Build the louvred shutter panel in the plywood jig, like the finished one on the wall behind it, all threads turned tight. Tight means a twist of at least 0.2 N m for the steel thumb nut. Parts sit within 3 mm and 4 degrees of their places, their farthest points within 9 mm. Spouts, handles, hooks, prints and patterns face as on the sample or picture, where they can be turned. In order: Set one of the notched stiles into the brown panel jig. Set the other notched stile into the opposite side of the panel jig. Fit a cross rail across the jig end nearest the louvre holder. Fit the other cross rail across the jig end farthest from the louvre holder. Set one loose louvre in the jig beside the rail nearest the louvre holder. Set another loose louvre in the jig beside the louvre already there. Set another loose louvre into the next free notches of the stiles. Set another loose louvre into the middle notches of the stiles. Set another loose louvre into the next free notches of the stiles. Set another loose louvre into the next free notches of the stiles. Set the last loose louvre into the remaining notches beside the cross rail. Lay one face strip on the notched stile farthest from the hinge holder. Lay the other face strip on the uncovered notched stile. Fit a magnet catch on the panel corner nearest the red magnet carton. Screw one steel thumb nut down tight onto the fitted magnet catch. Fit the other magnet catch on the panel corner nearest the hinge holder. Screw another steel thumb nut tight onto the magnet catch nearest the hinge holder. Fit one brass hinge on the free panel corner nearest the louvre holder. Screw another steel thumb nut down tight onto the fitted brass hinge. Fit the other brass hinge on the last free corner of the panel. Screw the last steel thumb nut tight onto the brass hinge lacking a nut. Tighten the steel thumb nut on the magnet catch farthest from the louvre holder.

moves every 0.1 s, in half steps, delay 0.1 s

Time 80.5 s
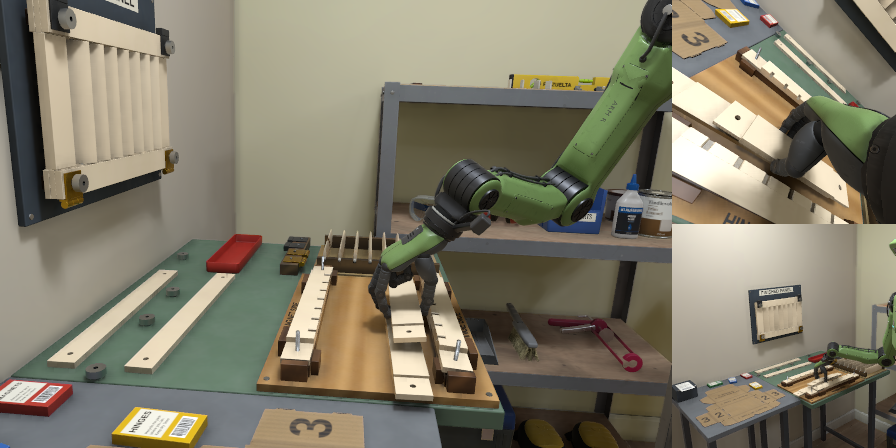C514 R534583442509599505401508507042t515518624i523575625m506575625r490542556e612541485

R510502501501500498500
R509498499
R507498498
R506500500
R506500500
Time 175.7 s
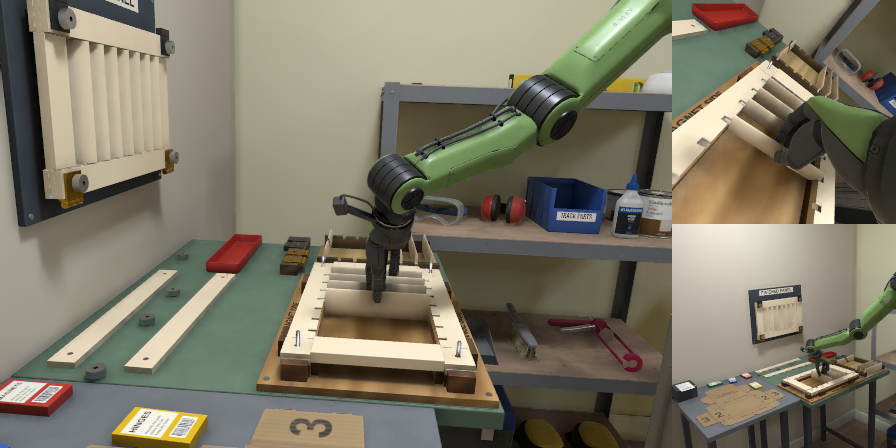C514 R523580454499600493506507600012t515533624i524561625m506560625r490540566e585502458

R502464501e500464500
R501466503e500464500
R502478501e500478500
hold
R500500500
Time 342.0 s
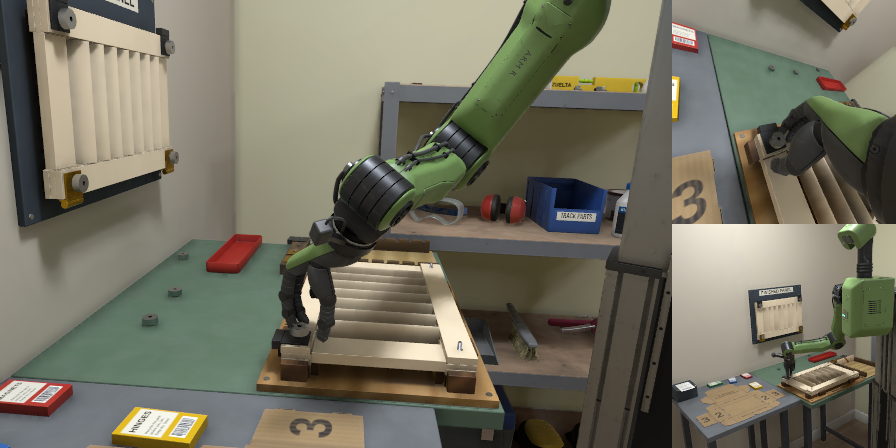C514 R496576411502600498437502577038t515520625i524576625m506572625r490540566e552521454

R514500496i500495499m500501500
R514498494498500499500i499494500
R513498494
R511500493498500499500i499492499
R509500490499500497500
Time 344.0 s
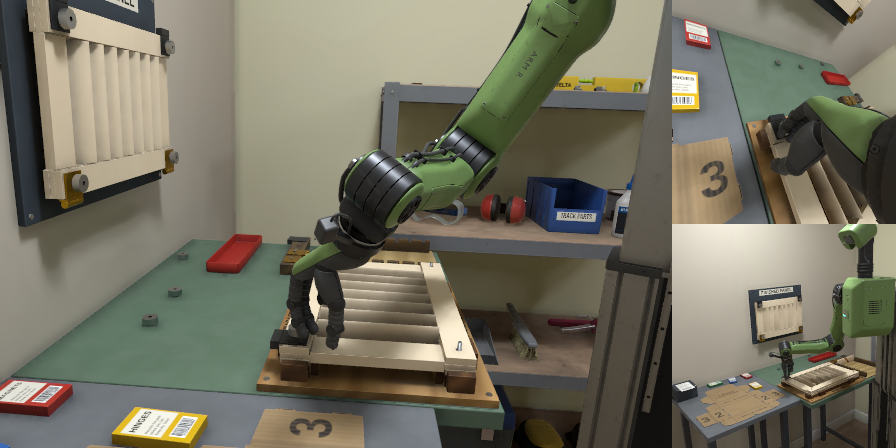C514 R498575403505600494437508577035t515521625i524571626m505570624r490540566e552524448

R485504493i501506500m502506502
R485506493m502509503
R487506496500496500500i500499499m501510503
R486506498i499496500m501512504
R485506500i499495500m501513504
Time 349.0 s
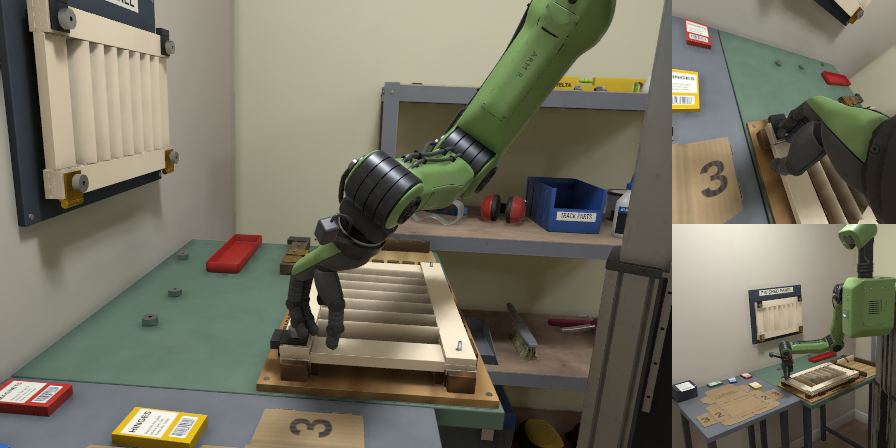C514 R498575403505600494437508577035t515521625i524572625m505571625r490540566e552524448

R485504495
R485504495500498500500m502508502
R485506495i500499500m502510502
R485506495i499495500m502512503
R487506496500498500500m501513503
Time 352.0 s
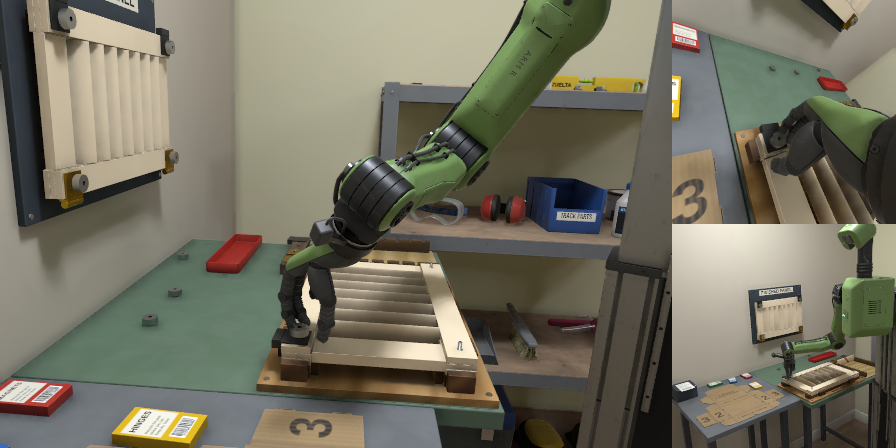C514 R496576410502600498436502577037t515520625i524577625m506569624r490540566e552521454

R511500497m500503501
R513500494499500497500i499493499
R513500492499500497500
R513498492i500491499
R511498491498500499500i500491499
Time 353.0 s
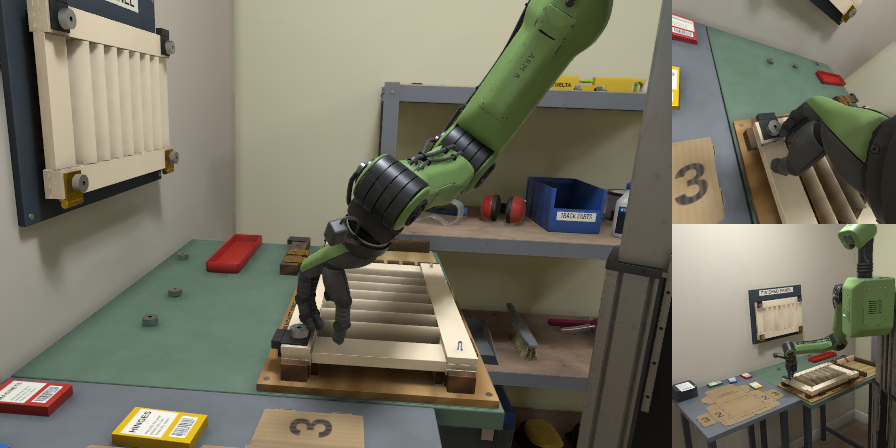C514 R501576409504600496438505578036t515521625i522571625m506573625r490540566e554523454

R495498482498498499500i502499499
R492500485i502502500
R491502489498498499500i502505501
R490500491i501506501
R492500491i501507501
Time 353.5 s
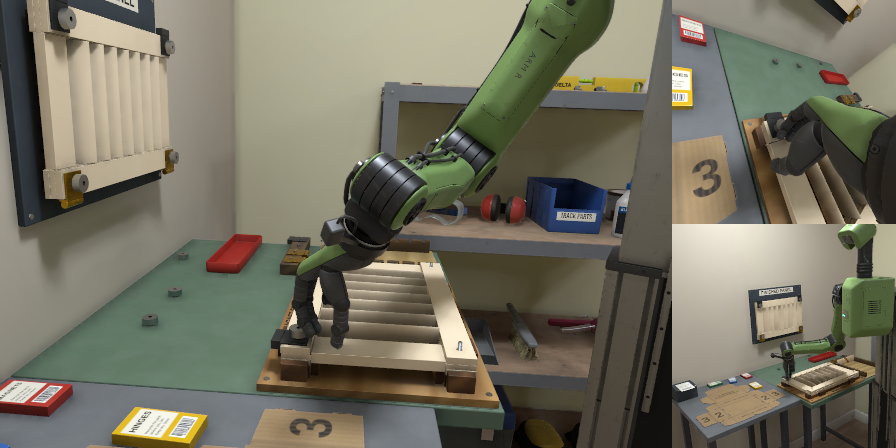C514 R500576405505600495437507578034t515521625i524566624m506573625r490540566e553523451

R490502491i501508501
R490502491i501508501
R488502492498498499500i501508501
R486504491i501508501
R486504491i501507501m501504501
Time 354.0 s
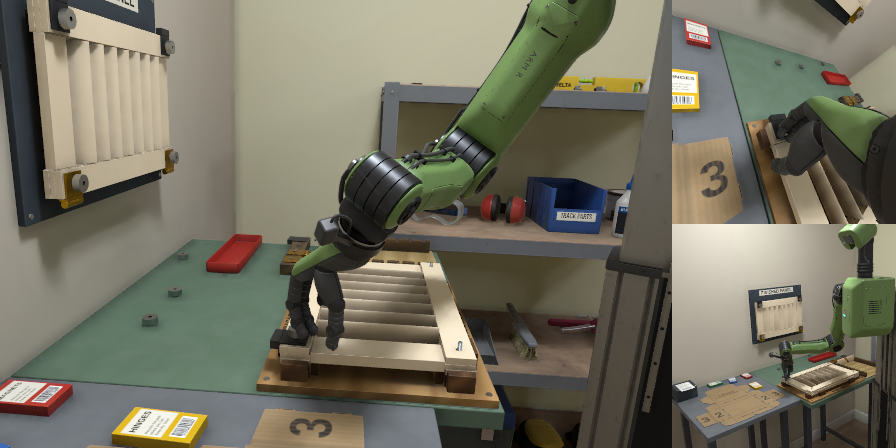C514 R499576403505600494437508577035t515521625i524571625m505570625r490540566e552524449

R486504491i500507501
R485504493m502508502
R485504493498498499500i499501501m502509503
R487506496i499496500m502511503
R485506500500498500500i500495500m502511503
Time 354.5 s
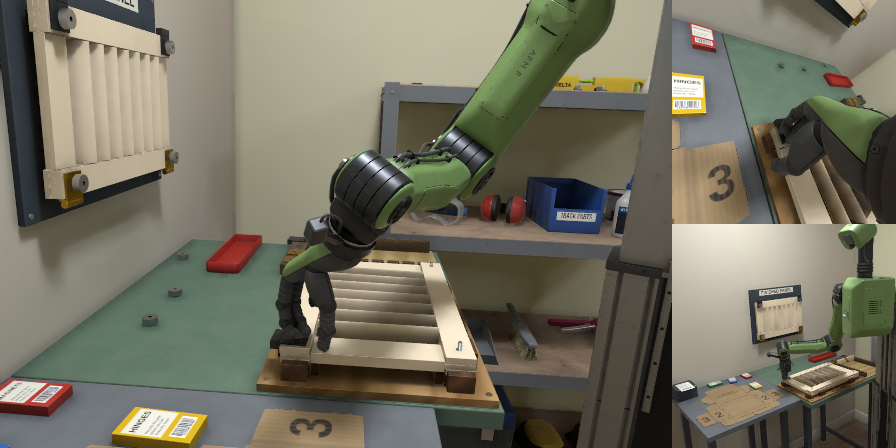C514 R496575401505600494437508577038t515521625i524579626m506568624r490540566e551523446

R485506501i500496499m501512503
R484506503500498500500m501514503
R486508504500498500500
R487508506m501515504
R491508510502500501500m501516504
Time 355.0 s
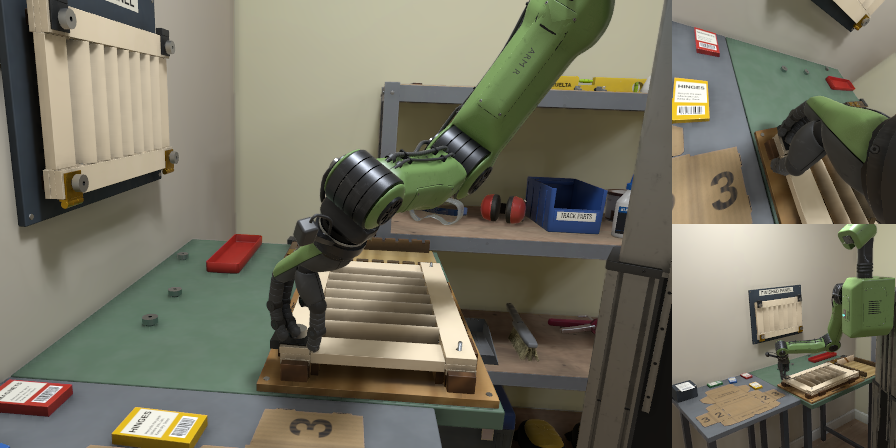C514 R492575401505600494436507576035t515521625i524573625m507569624r490540566e549523445

R492508512m500517504
R495508515502500501500
R498502512501500503500m499501500
R499500510m500501500
R496500507m500499500
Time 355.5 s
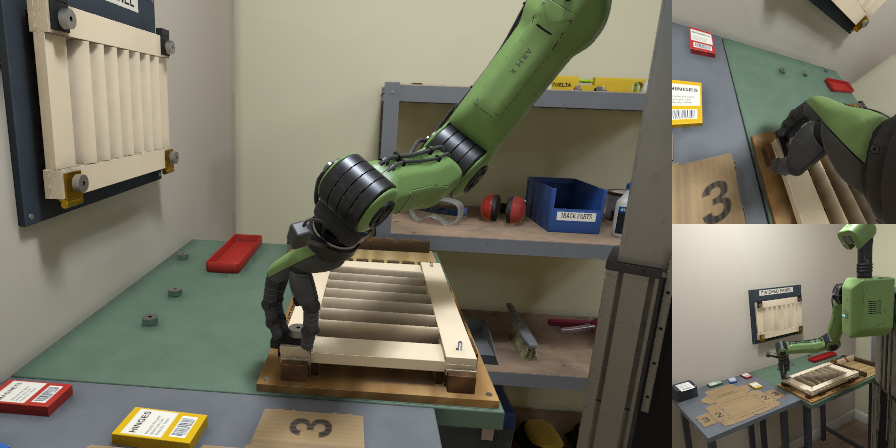C514 R491576404504600496436506576042t515521625i524573625m507582627r490540566e549522447

Rm500494499
R499500502500500500500m499492498
Rm499492498
Rm500496499
Rm500496499
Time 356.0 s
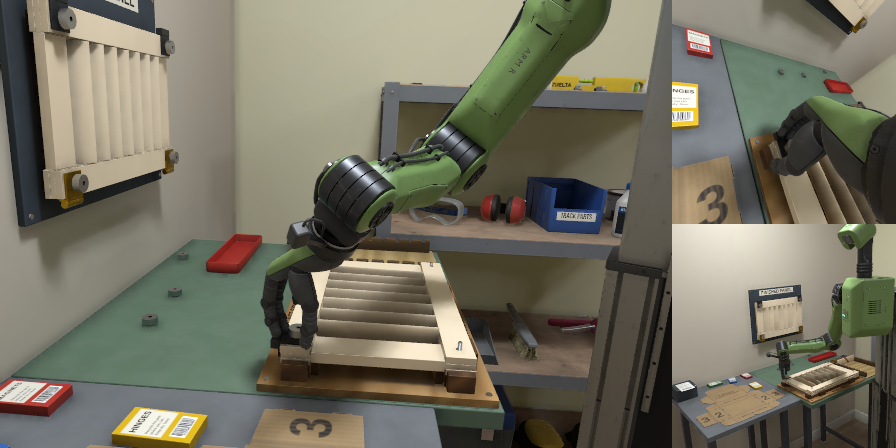C514 R490576405503600496436505576039t515520625i524573625m506576626r490540566e549522448

hold
R501500498m500496499
Rm500496499
Rm500496499
hold
Rm499496499
Rm499495499
R506498502
R508498507
R510500509502502501500
R511500510
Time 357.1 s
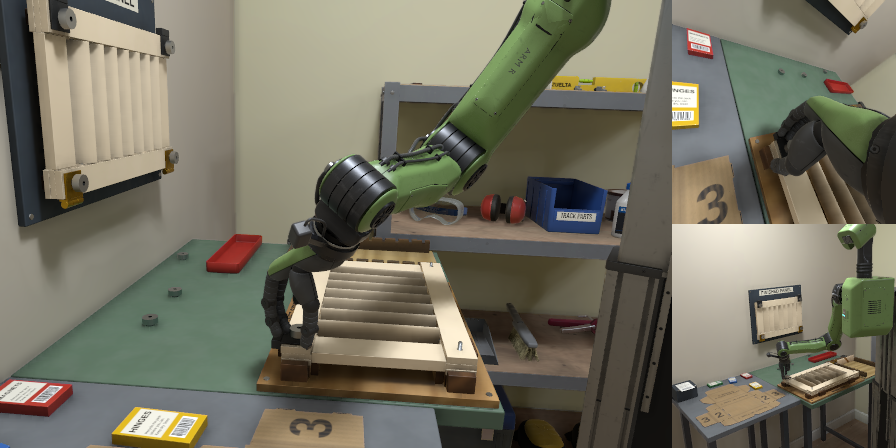C514 R490576405503600496435505576038t515520625i524573625m507574626r490540566e549522448

R513500513
R515500513502502501500m499494498
R517500514
R517500512m498492498
R513498506
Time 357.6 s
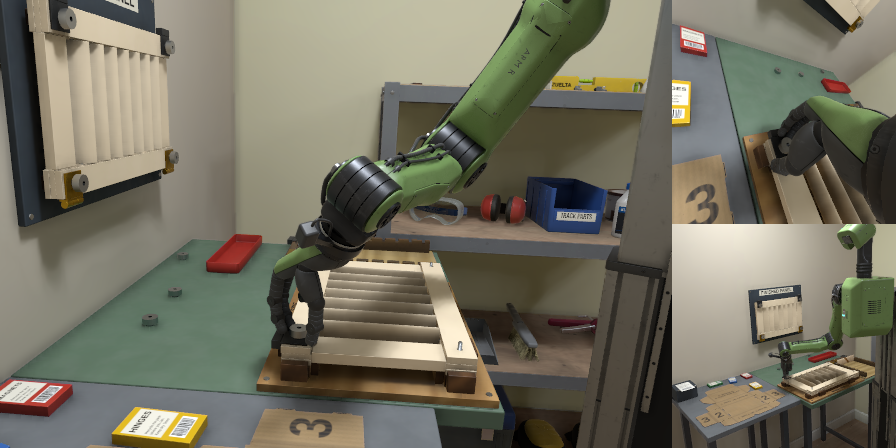C514 R492577408502600497436503577039t515520625i524573625m507575625r490540566e550521451

R511500504
R511500506500502500500
R511500506i499498500
R513500504i499496500
R514500502m501502501
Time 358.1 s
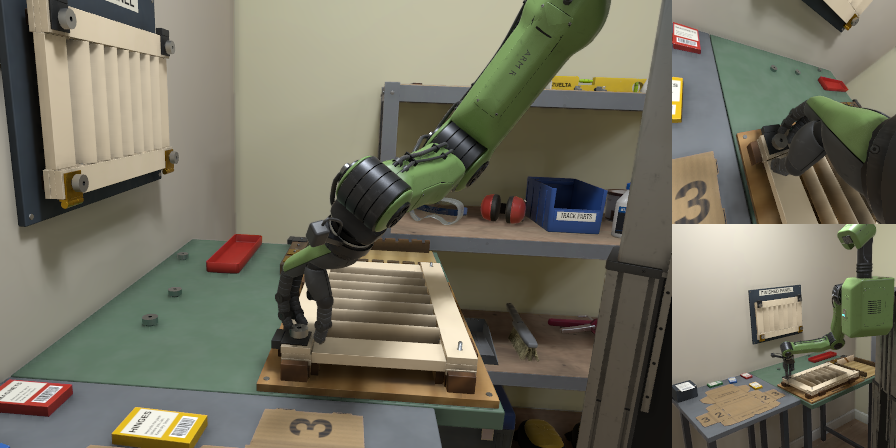C514 R495577410502600498436503577037t515520625i524577626m505569624r490540566e551521453

R514500502i499494499m501504501
R515500500i499493499m501504501
R515498500i499491499
R513498498
R513498494499502497500i498489498m500501500
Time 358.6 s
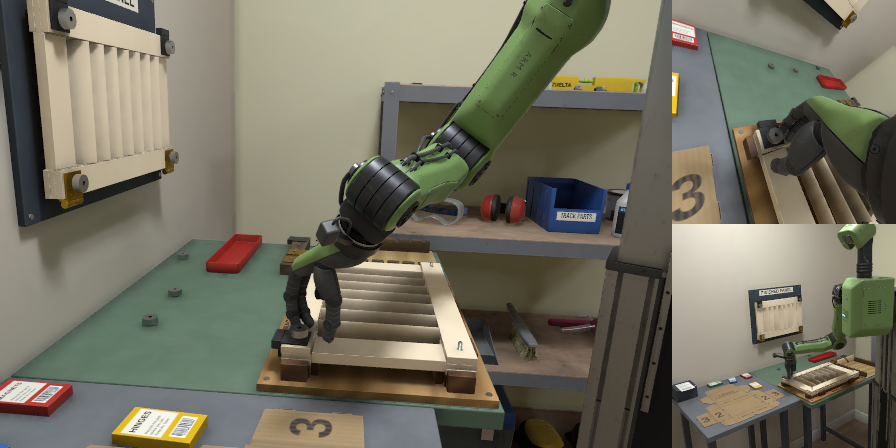C514 R498576411502600498437503577040t515521625i524579626m506572625r490540566e553521455

R510498489i499491498
R507498485
R505498485496500499500
R505500485
R500500485i501499500
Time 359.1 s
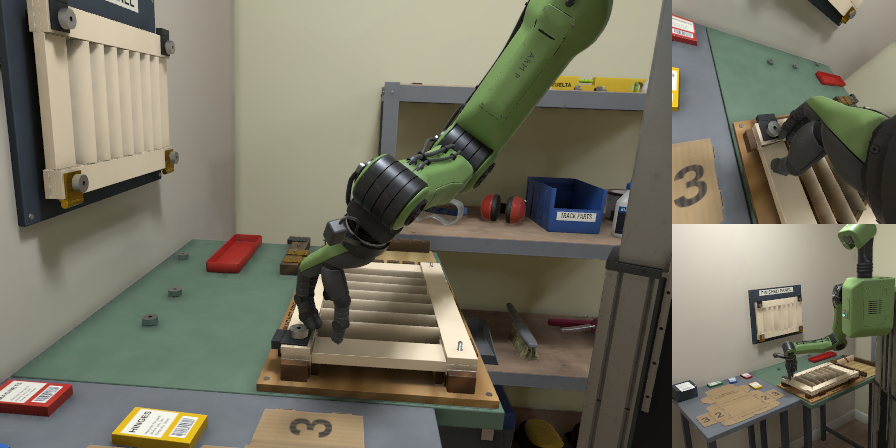C514 R501576409503600497438505578035t515521625i522568624m506573625r490540566e554522454

R496498486498498499500i502501501
R494500486i502503501
R494502487499500497500i502505501
R492502487i502507501
R492502487i502508502
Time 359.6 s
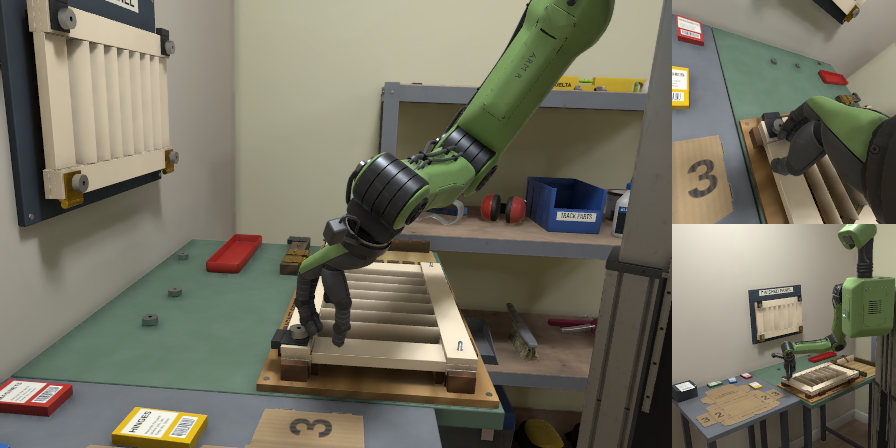C514 R501576406505600495438507578034t515521625i523566624m506573625r490540566e554523451

R489502488498498499500i502509502
R490502493i502509501
R490502493i502509501
R488502492i502509501
R486504491498498499500i501509501
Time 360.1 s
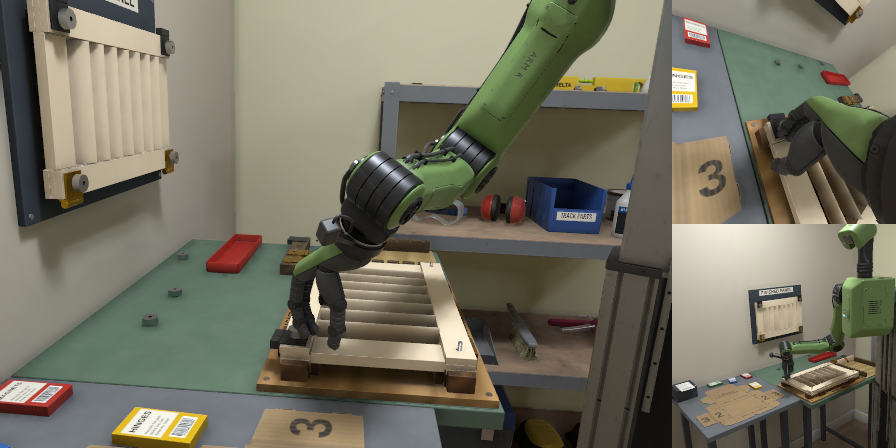C514 R499576403505600495437508578036t515521625i524570625m506572625r490540566e553524449

R486504491i501509501m501502501
R483504493
R482504492m502504502
R483506493i500504500m502507503
R485506495498496499500i499498500m502509503
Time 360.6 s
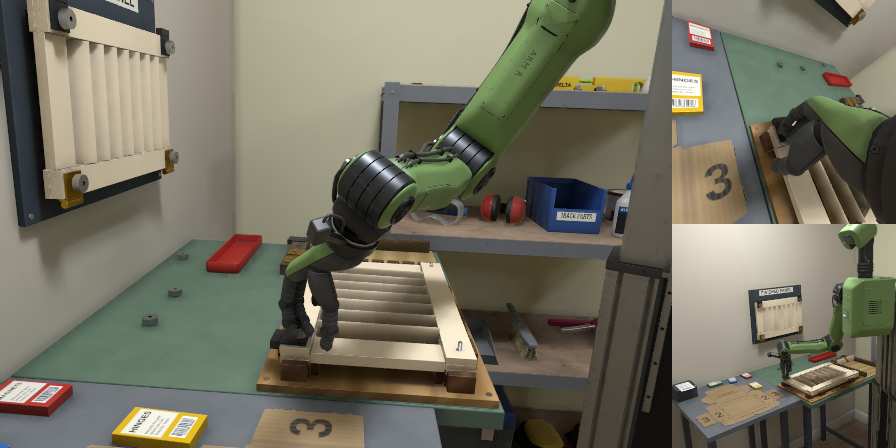C514 R496575402505600494437508577038t515521625i525579626m506568624r490540566e551524447

R487506496i499494499m501510503
R486506498500498500500i499494499m501512503
R485506501m501513503
R486508506m501514503
R489508509502500501500m501513503
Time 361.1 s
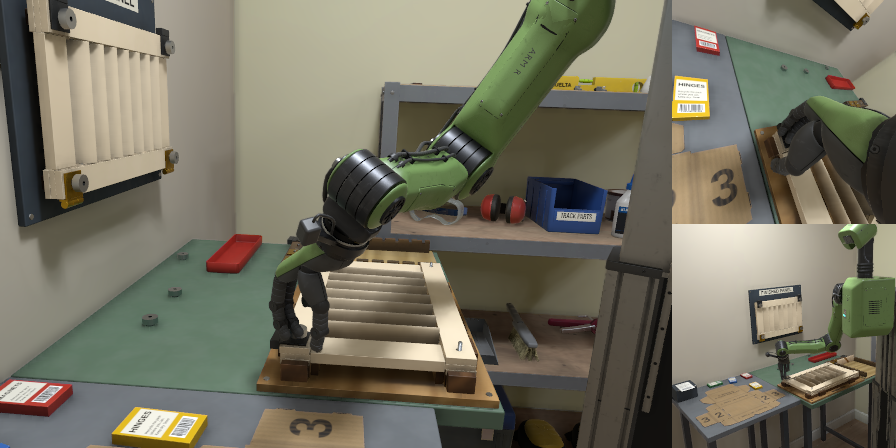C514 R493575400505600494436508576036t515521625i524574625m507570624r490540566e550523445

R490506511m500513503
R490506511501500503500m500514503
R494504513
R501500511m499497499
R503500509502500501500m499493499
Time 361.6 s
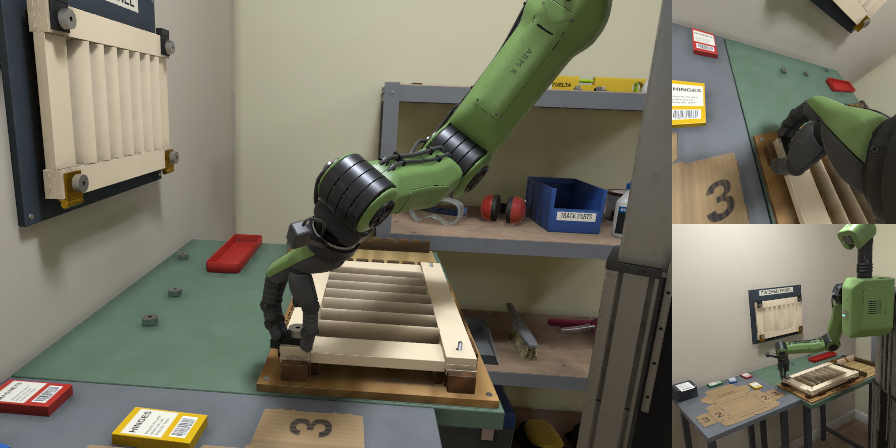C514 R490576403504600495435506576043t515521625i524574625m507583627r490540566e549522446

R501500509502500501500m499492498
R501500511502502501500m499492498
R503500511m500493498
R507500511
R511500510502500501500m500495499
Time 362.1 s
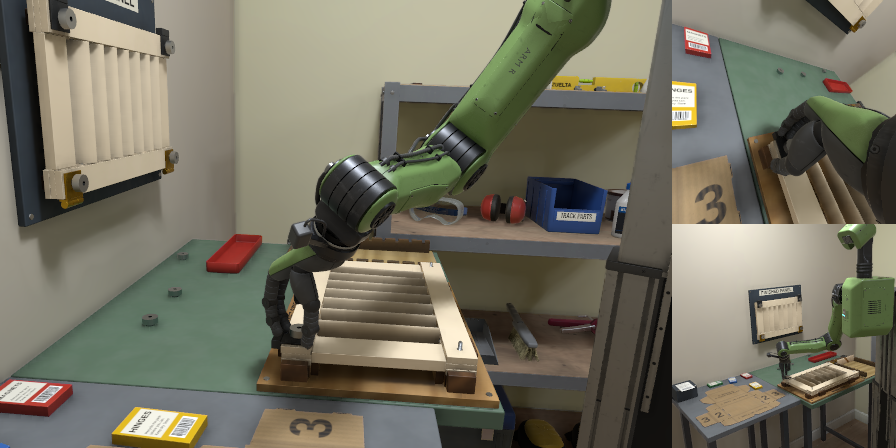C514 R491576406503600497436504577039t515520625i524574625m507576626r490540566e549522448

R511500510m499495499
R513500511m498494499
R516500509500502500500m498493498
R513498506499502502500
R511498504m499493498
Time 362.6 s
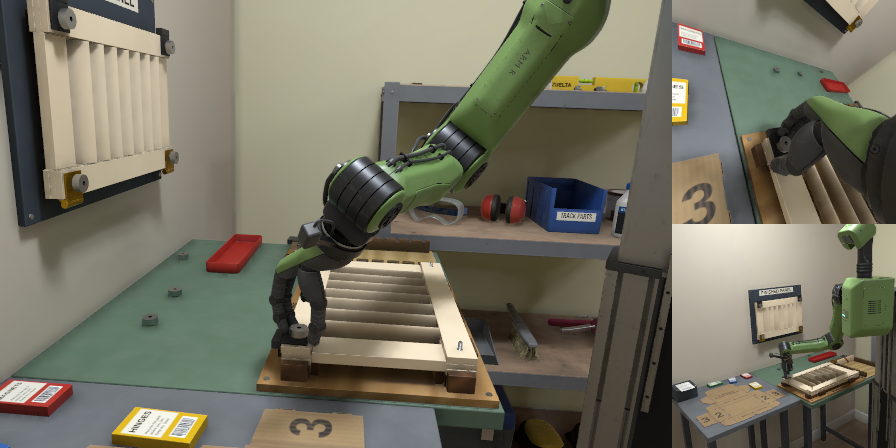C514 R493577408502600498436503577039t515520625i524574625m506575626r490540566e550521451

R511500504
R511500504i499498500
R511500506m501497500
R513500506i498495500
R514500502i499494500m501503501
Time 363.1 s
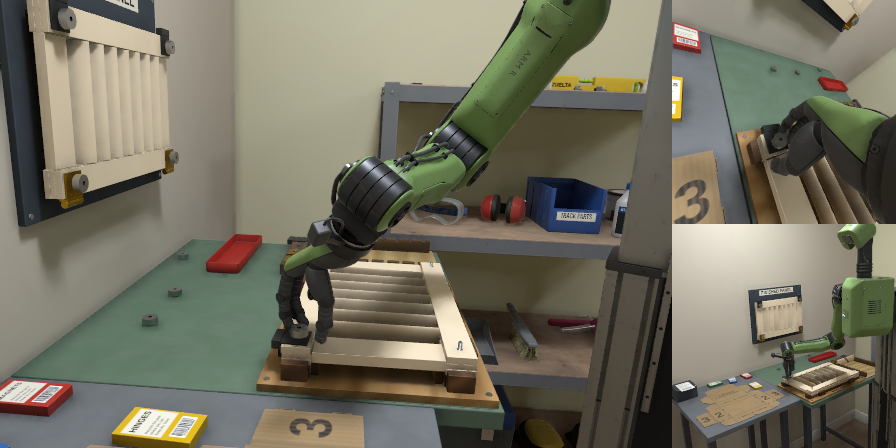C514 R495577410502600498436503577037t515520625i524577626m505569624r490540566e551521454

R513498498i499494500m500505501
R514500496501502498500i499493499
R514500496499502497500i499491499
R514498494i499489498
R511498493
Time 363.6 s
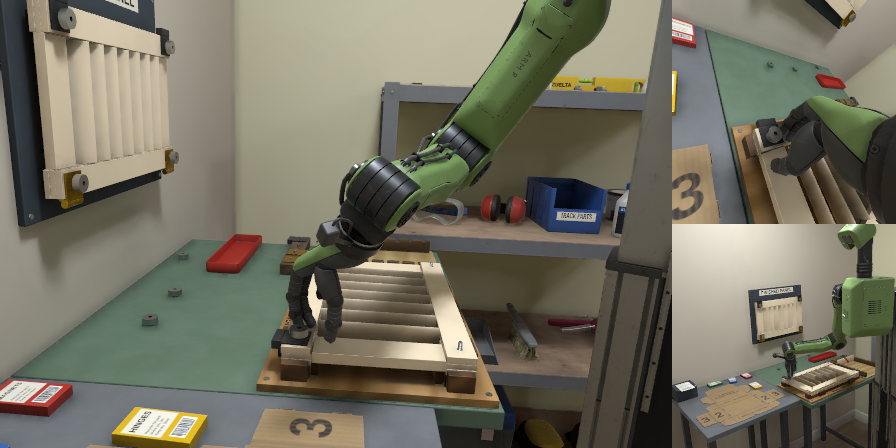C514 R499577411503600498437503578039t515521625i523576626m506573625r490540566e553522455

R507498490498500499500i500493498
R503498484i501493499
R501498484498500499500i501496499
R499500483496500499500i502499500
R499500483i502500500
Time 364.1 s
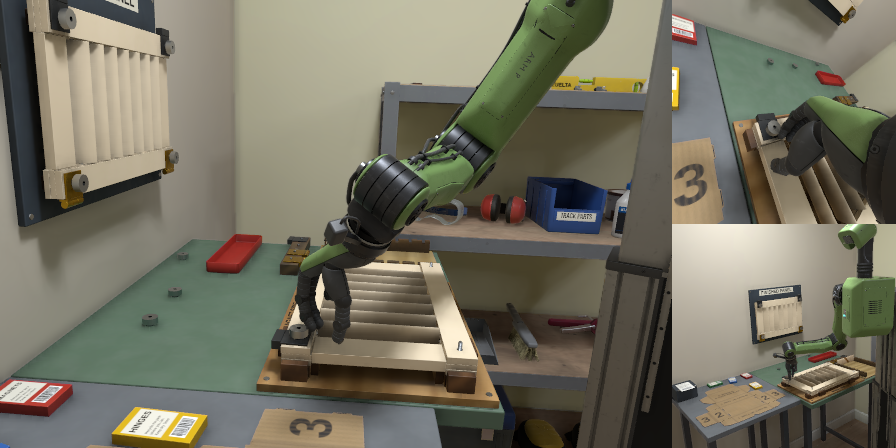C514 R501576409504600497438505578035t515521625i522568624m506573625r490540566e554522454

R497500482i502501501
R492500480498498499500i502501501
R488500479i502501500
R486502479498496499500i503502500
R486502485
